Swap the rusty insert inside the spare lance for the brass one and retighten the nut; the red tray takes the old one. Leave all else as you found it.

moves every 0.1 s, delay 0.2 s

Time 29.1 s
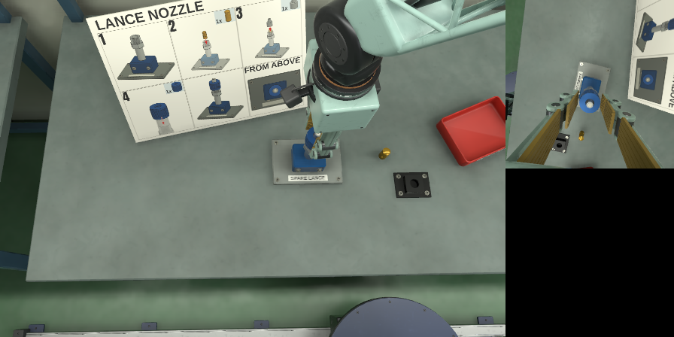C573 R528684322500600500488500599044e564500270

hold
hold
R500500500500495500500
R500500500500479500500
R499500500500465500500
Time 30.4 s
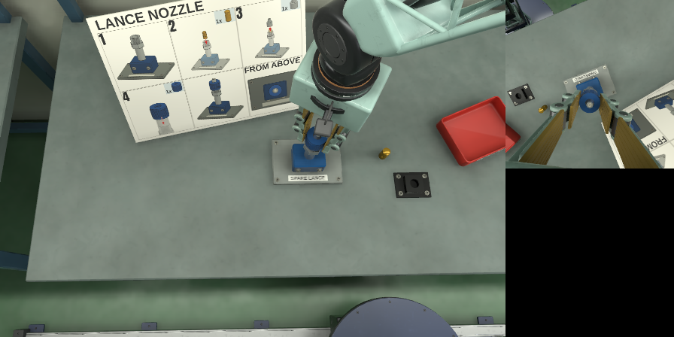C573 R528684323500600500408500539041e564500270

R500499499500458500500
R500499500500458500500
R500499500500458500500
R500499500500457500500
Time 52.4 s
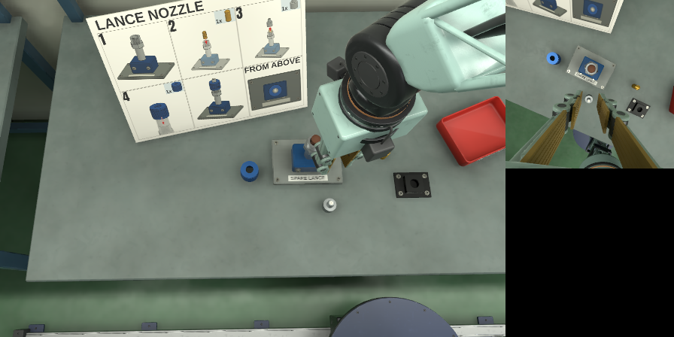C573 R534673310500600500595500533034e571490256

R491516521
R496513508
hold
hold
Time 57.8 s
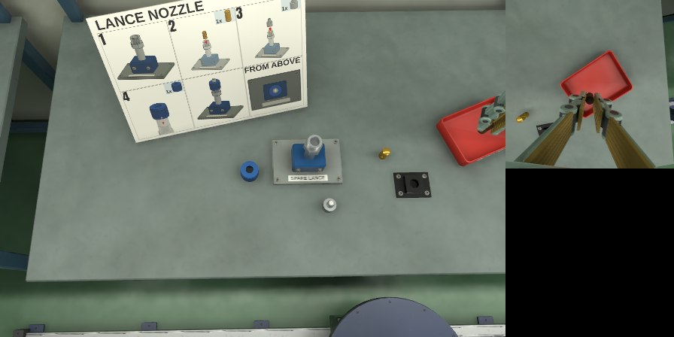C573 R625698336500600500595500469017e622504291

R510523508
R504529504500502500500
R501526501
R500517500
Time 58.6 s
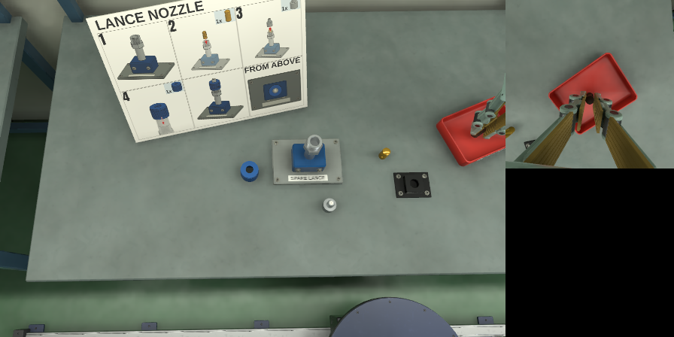C573 R628711339500600500594500467017e625514303

R500501500
hold
hold
hold
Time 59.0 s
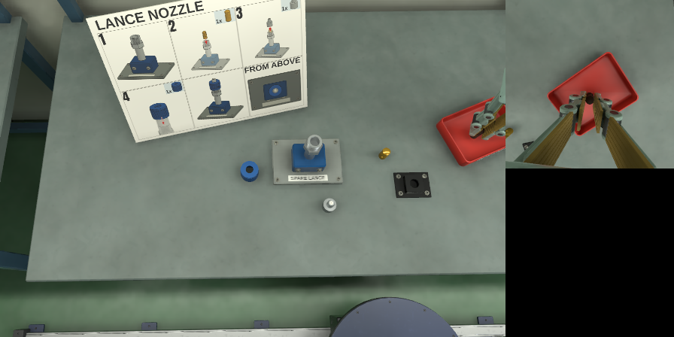C573 R628712339500600500594500467018e626515304

hold
hold
hold
R500488500
R497476499500500500503
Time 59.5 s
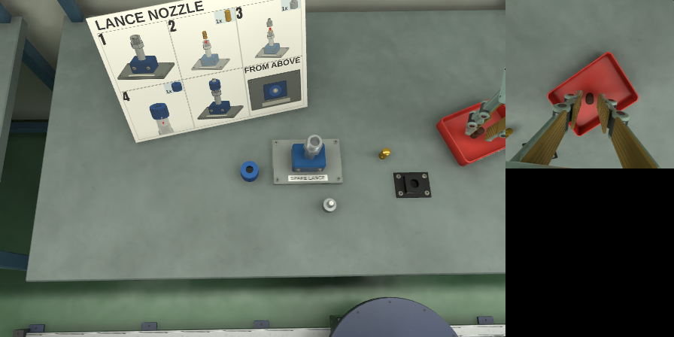C573 R628712339500600500594500467034e626515304

R484470496
R468476493
R455486490
R449494488
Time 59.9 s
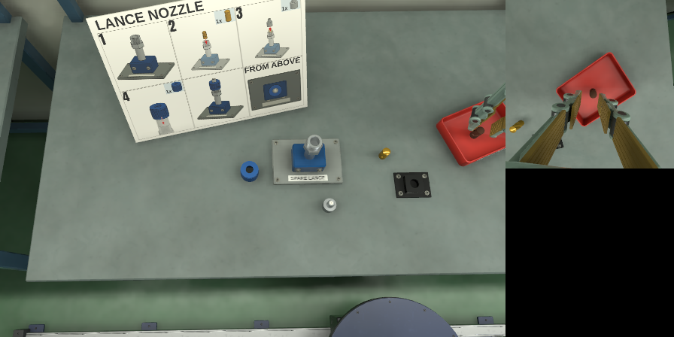C573 R624703338500600500594500467037e623509298

R447501488
R446501487
R447500487
R447501488
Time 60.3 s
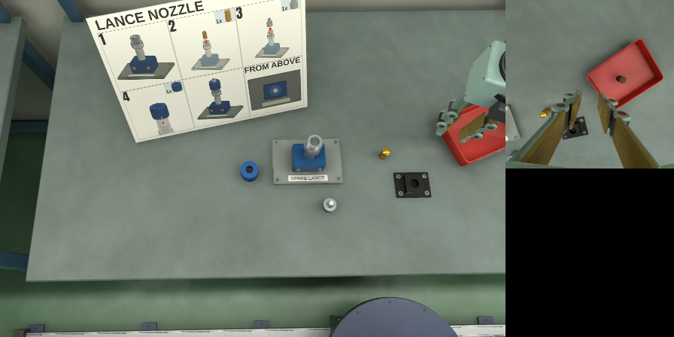C573 R603700333501600500594499467037e608505293

R447504488
R450507488
R463513491
R479517494
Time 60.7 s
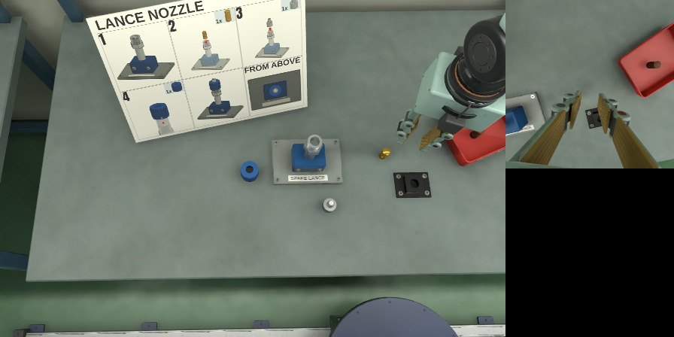C573 R581701328502600501594498467037e592505290

R492514498
R497505499
hold
R500500500
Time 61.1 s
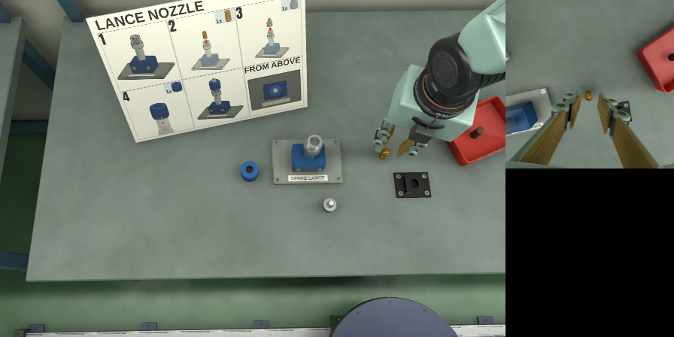C573 R573706326501600500594499467037e583509293

R500502500
R499509500
R498516500
R499517501
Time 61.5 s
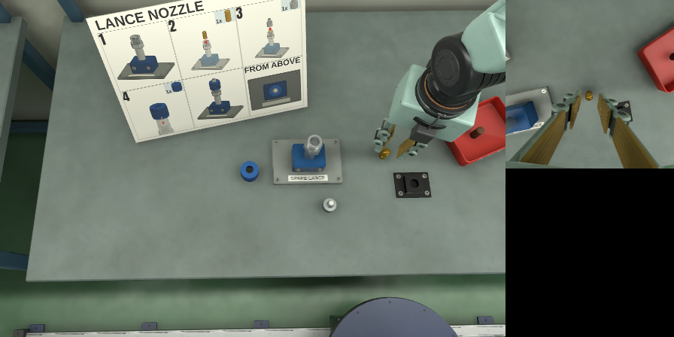C573 R573707326500600500594500467037e584509293

R500512500
hold
hold
hold
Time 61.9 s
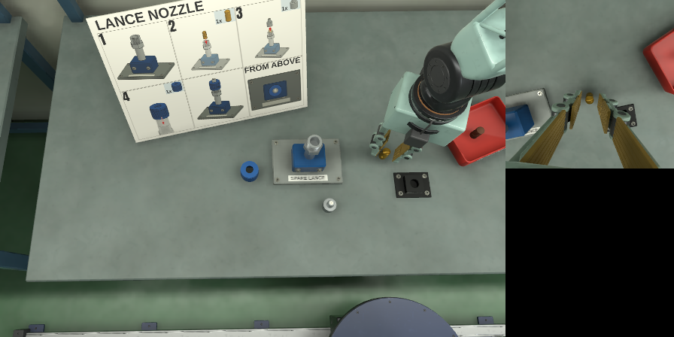C573 R573713326500600500594500467037e582514298

R500500500500500500475
hold
hold
hold
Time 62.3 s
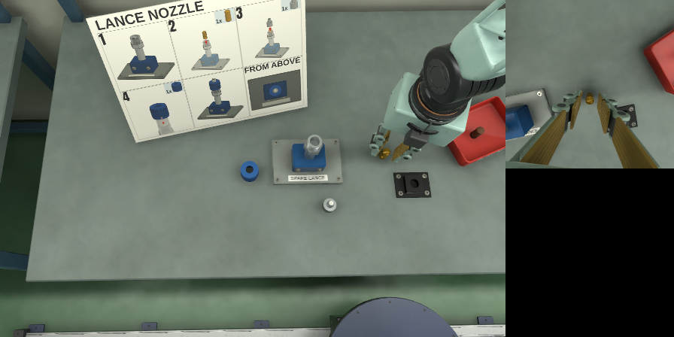C573 R573713326500600500594500467030e582514298

hold
hold
R500500500500500500494
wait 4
R500487500
R500473500
R499457499
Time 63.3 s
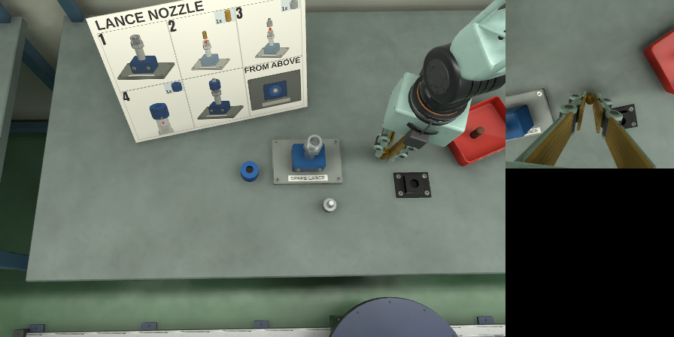C573 R573713326500600500594500467017e582514298

R495450500
R485448498
R474452498
R461463498
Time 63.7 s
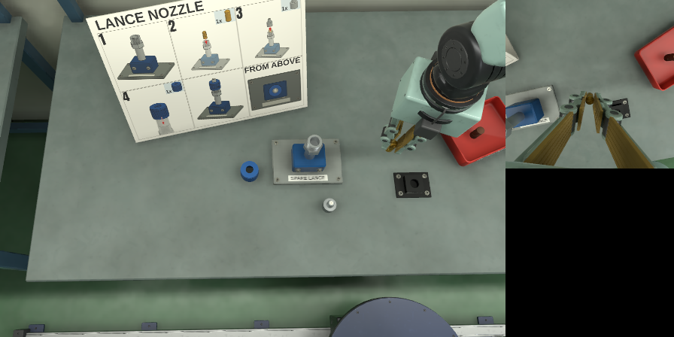C573 R572697326500600501594500467017e586503285

R451473496
R445481496
R444483496
R444485495
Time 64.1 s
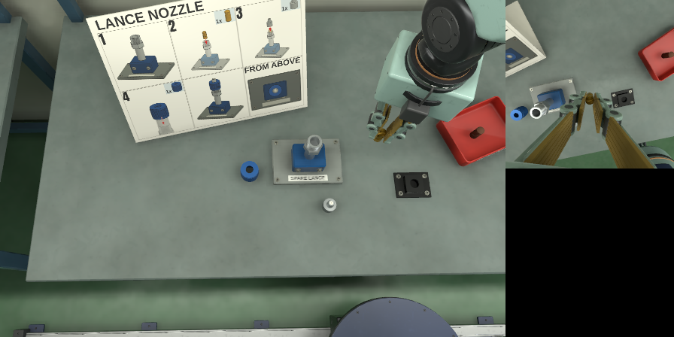C573 R558681325501600500594499467017e581494270

R446489495
R458501497
R473511498
R488512499
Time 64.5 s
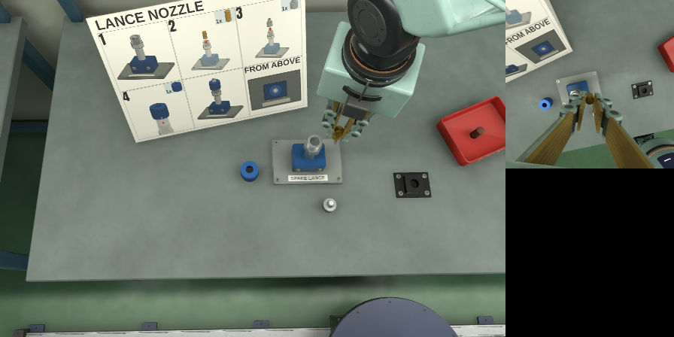C573 R535674323502600500594498467017e571494264

hold
R500500500
hold
hold
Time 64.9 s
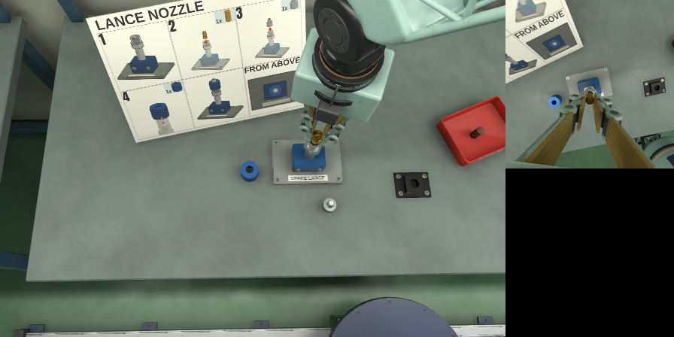C573 R528677322501600500594499467017e566497266

R500503500
R499505500
R499506500
R500505500
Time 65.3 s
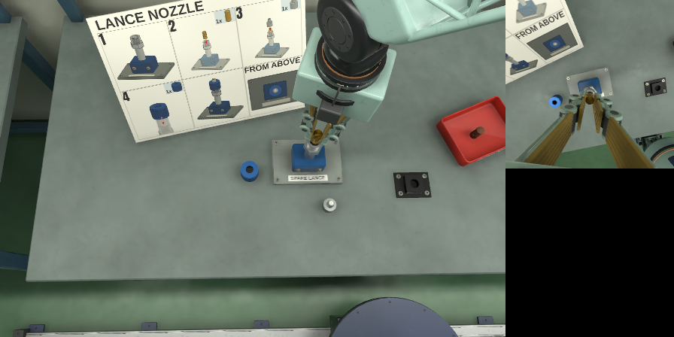C573 R528678322500600500594500467017e566497266

R500505500
R500505500
R500505500
R500505500
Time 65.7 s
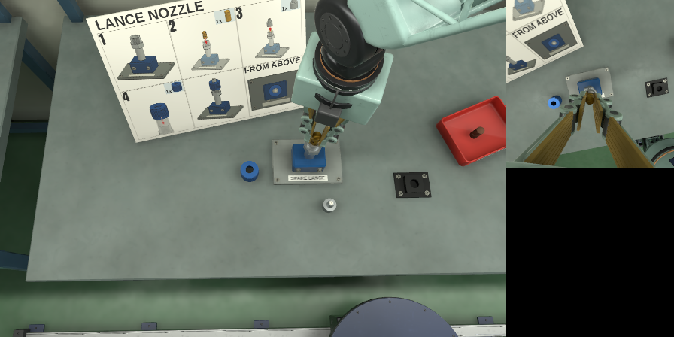C573 R528680322500600500594500467017e565498268

R500506500
R500505500
R500505500
R500505500
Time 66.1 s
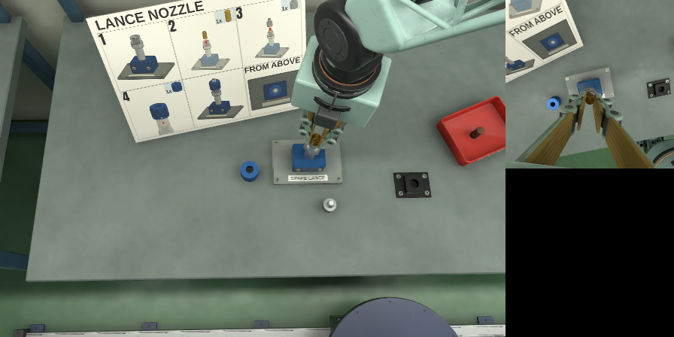C573 R528682322500600500594500467017e564499269

hold
R500500500
hold
hold
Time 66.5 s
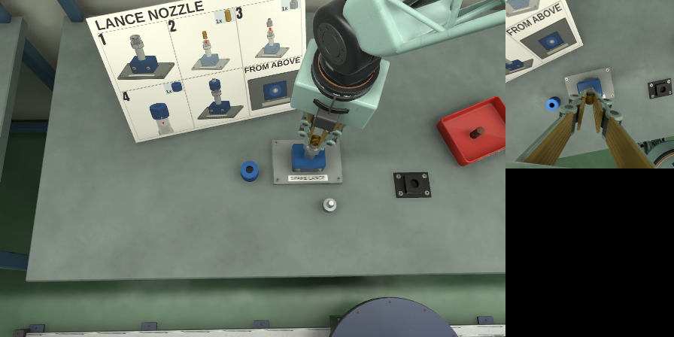C573 R528684322500600500594500467017e564500270

hold
hold
hold
R500500500500500500514
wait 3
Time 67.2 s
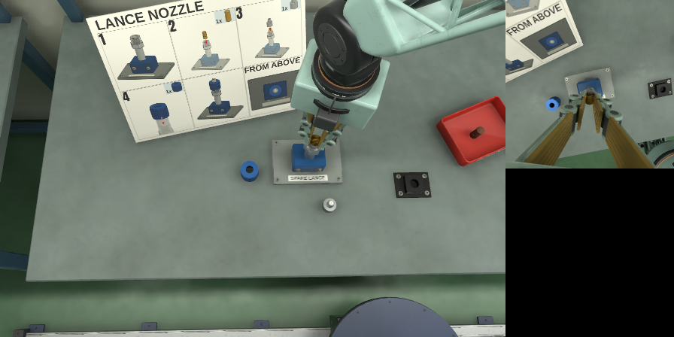C573 R528684322500600500594500467020e564500270

R500500500500500500515
R500491500
R500480499
R506475486
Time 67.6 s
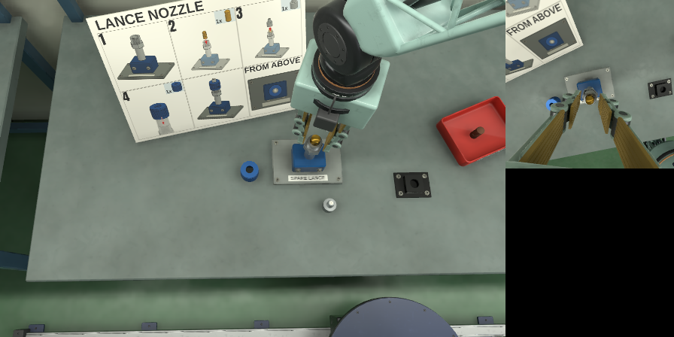C573 R528684322500600500594500467046e564500270

R513481469
R519495457
R520509453
R517526460
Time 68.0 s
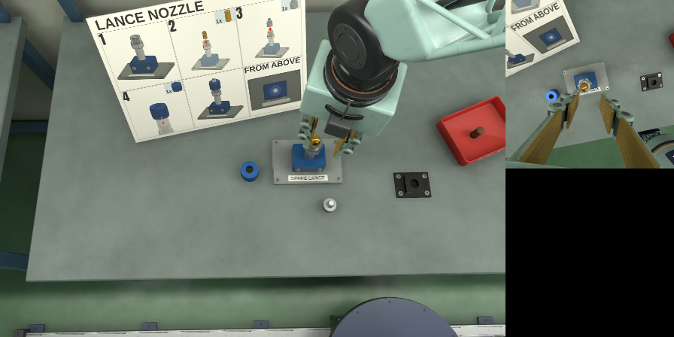C573 R531675314500600500594501467046e568494262

R514539467
R509548478
R506551486
R504544493
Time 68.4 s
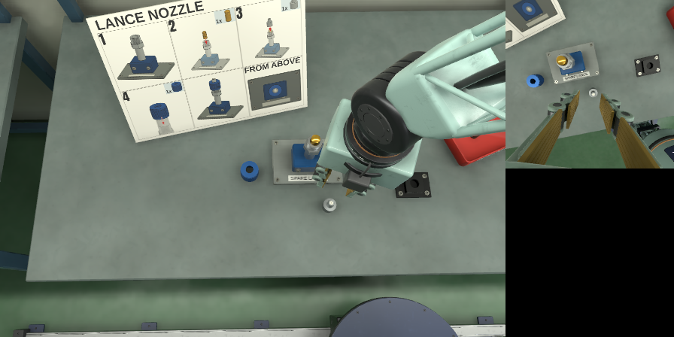C573 R538688299500600501594501467046e567493260

R502535498
R501520499
hold
hold
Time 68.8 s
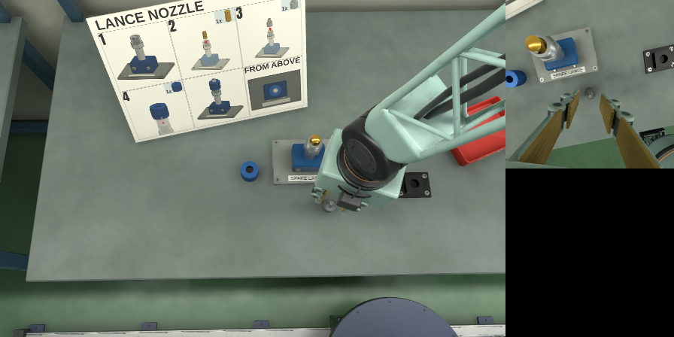C573 R539705296500600500594500467046e557505273

R500499500
hold
R500508500
R500518500
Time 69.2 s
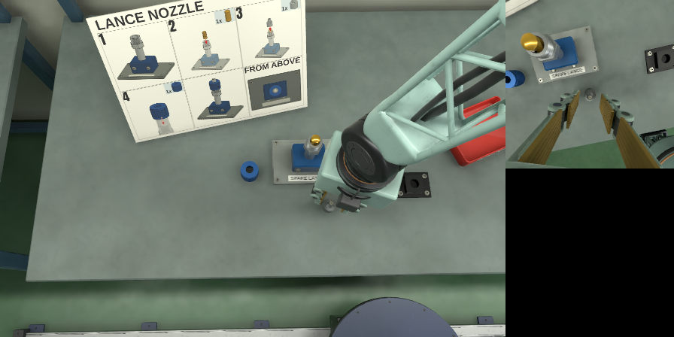C573 R539705296500600500594500467046e556506274

R500525500
R500523500
R500517500
R500512500
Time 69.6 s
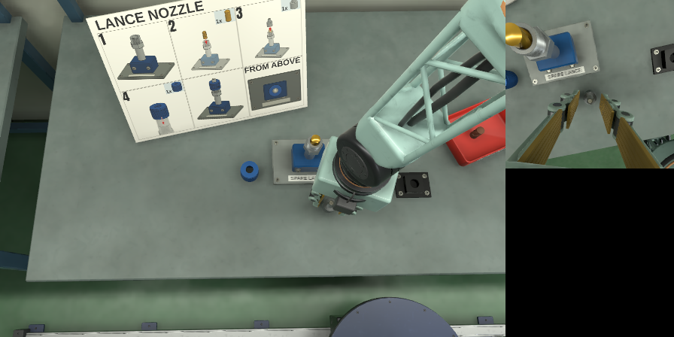C573 R539713296500600499594500467046e552511279

R500506499
hold
R500501500
R500500500500500500476
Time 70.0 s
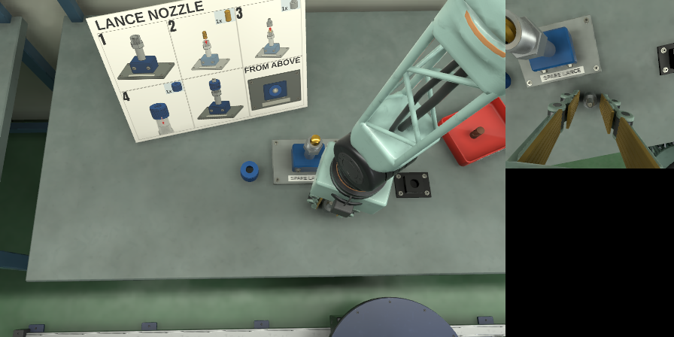C573 R539717296500600500594500467046e549516283

hold
hold
hold
hold
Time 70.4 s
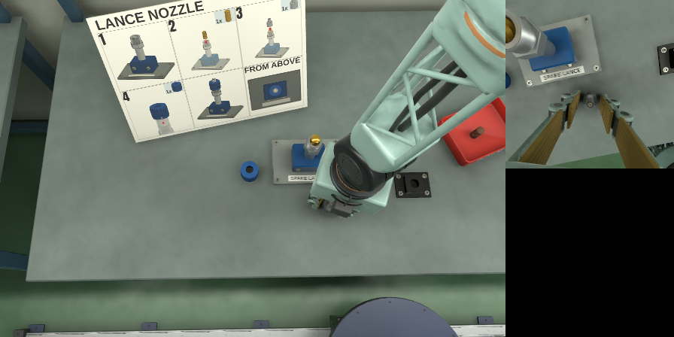C573 R539717296500600500594500467038e549516283

hold
hold
R500500500500500500493
R500500500500500500504
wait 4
R500489500
R500476500
R501460500
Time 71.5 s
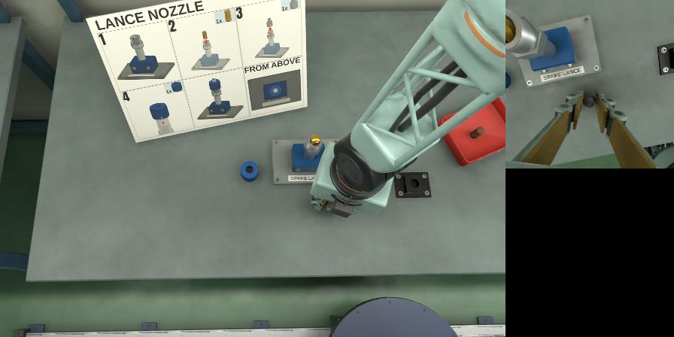C573 R539717296500600500594500467028e549516283

R500452501
R499448503
R497448506
R495449512
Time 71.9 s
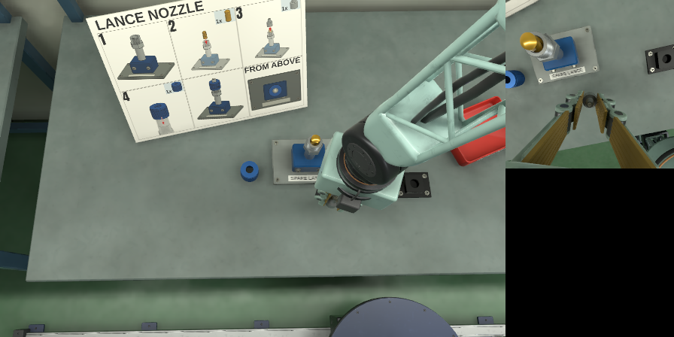C573 R539703296500600500594501467028e557504272

R492451519
R488460529
R484470537
R480484544
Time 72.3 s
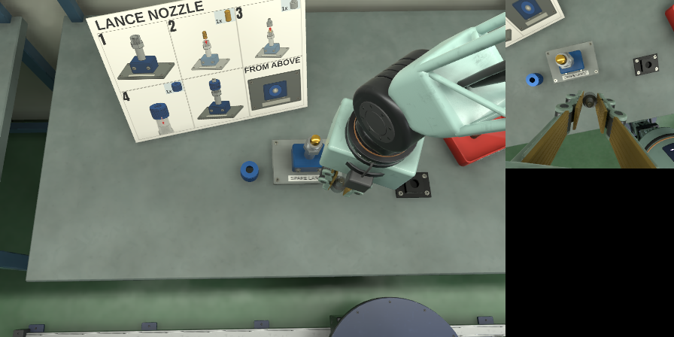C573 R538682300500600500594500467028e569491258

R480496546501500500500
R485509536
R491515521
R496512508
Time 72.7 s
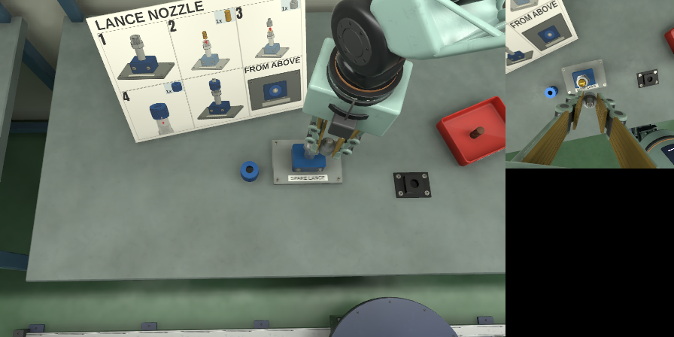C573 R531673317501600498594499467028e569493261

hold
hold
hold
R500501500
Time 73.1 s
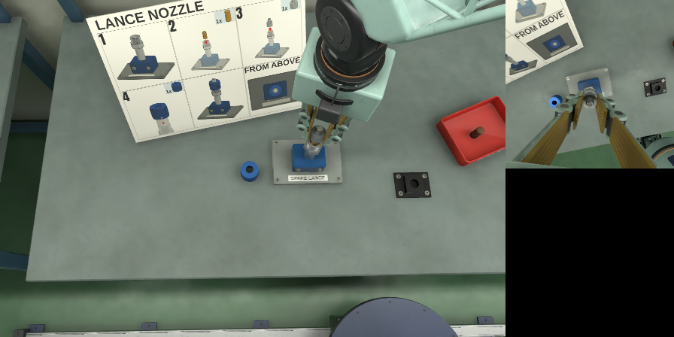C573 R528678323500600500594500467028e566497266

R500503500
R500505500
R500506499
R500506499
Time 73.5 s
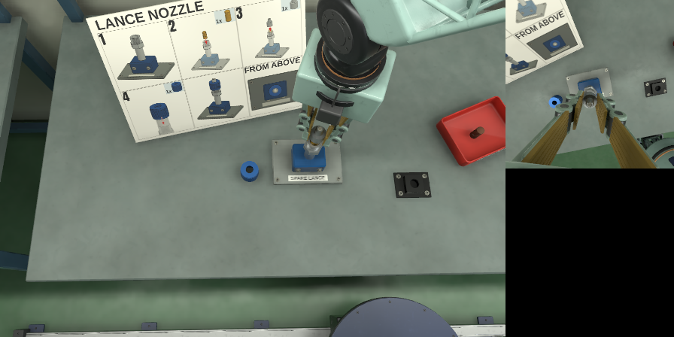C573 R528678323500600500594500467028e566497266

R500505500
R500505500
R500505500
R500506500
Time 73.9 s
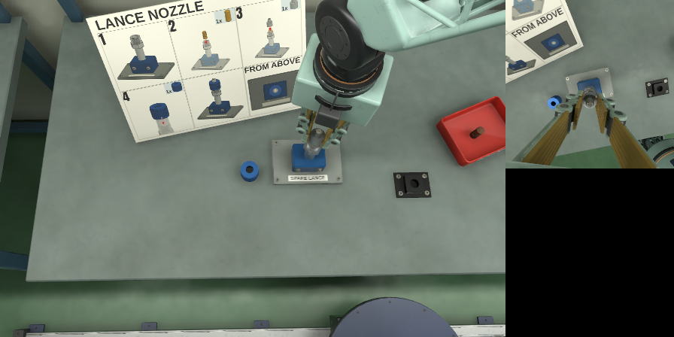C573 R528681322500600500594500467028e565498268

R500506500
R500505500
R500503500
hold
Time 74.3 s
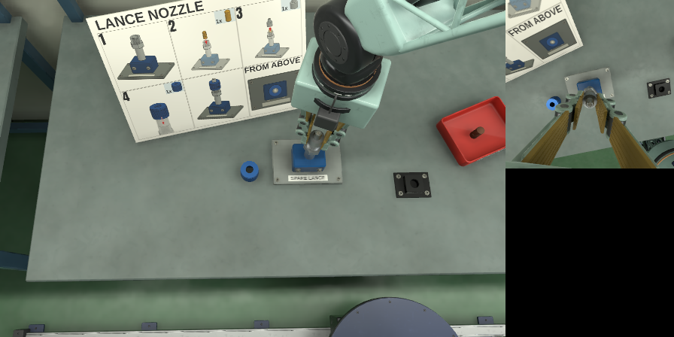C573 R528683322500600500594500467028e564499269

hold
R500500500
hold
hold
hold
R500500500500500500513
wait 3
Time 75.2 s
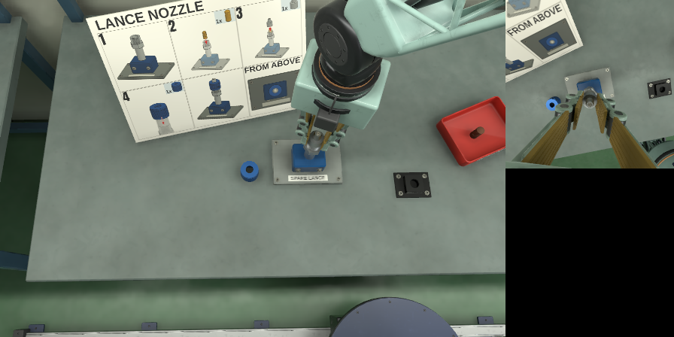C573 R528683322500600500594500467028e564499270

R500496500500499500500
R500484500500498500500
R495473499500495500517
R485466497500490500500
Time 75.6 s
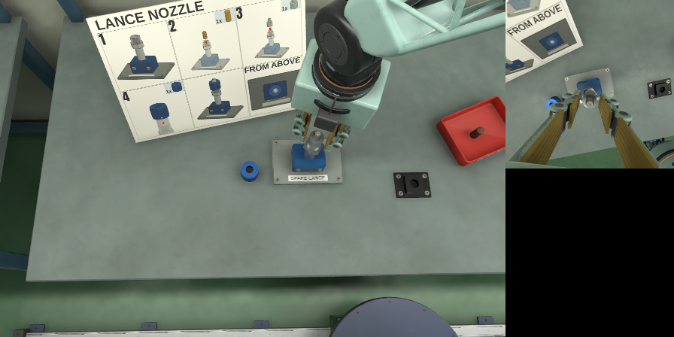C573 R528683322500600500595500467041e564499269

R472472494500487500500
R457488491499485500500
R449507489499485499500
R448523490499485500500
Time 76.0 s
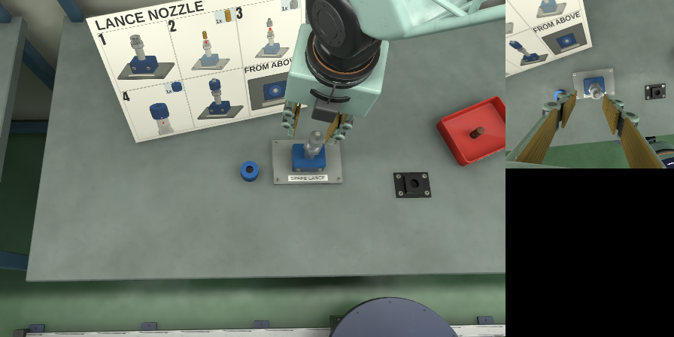C573 R522671321500600501598501479058e566494261

R456533490500485501500
R467544493500485502500
R477552495500486502500
R486556497500486502500
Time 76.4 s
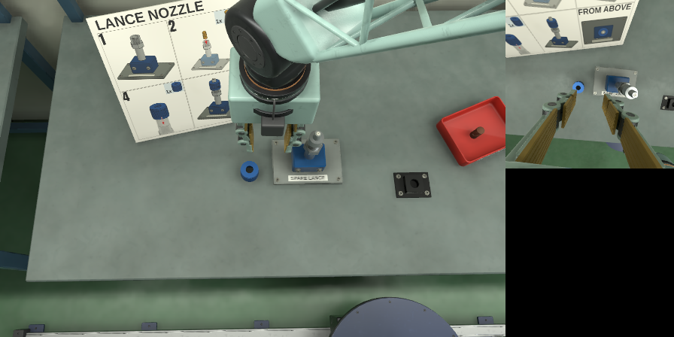C573 R503678317501600500600499501058e551501263

R492553498500485502500
R496544499500485502500
R499530499501488502500
R500514499501493502500
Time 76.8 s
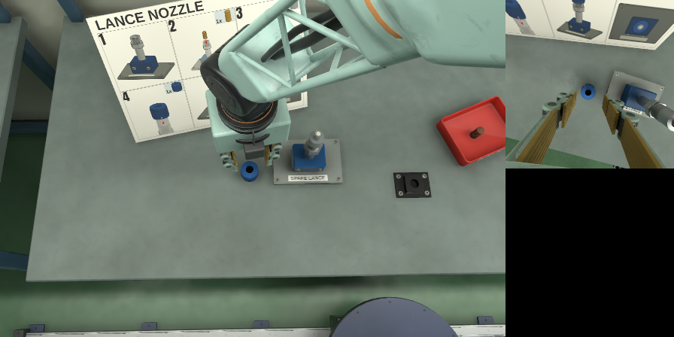C573 R495699315502600499598499522058e538514272

hold
R500500500
hold
hold
